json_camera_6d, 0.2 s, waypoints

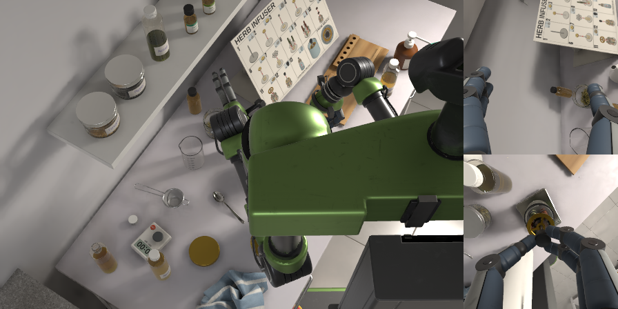R 267 -90 1626, 10 46 88, 97 -24 2, 9, tips 0 -13 144, 12 14 146, -12 11 145. L 1 -167 1569, -12 -63 77, 47 65 60, 126, tips 0 75 145, 12 -74 147, -12 -74 147. Base. Camera 1588, -5 -49 -87
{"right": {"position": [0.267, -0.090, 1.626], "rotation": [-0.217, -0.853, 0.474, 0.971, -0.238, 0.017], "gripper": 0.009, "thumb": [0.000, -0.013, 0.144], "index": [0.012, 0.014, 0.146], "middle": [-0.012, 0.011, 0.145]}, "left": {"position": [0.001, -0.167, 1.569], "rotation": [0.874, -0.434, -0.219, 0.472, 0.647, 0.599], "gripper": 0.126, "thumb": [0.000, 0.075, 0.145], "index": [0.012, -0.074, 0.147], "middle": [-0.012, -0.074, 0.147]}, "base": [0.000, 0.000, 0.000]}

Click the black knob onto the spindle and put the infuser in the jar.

{"right": {"position": [0.268, -0.081, 1.640], "rotation": [-0.217, -0.854, 0.473, 0.971, -0.238, 0.017], "gripper": 0.000, "thumb": [0.000, 0.008, 0.134], "index": [0.012, -0.007, 0.136], "middle": [-0.012, -0.008, 0.136]}, "left": {"position": [0.001, -0.167, 1.569], "rotation": [0.874, -0.434, -0.219, 0.472, 0.647, 0.599], "gripper": 0.126, "thumb": [0.000, 0.075, 0.145], "index": [0.012, -0.074, 0.147], "middle": [-0.012, -0.074, 0.147]}, "base": [0.000, 0.000, 0.000]}
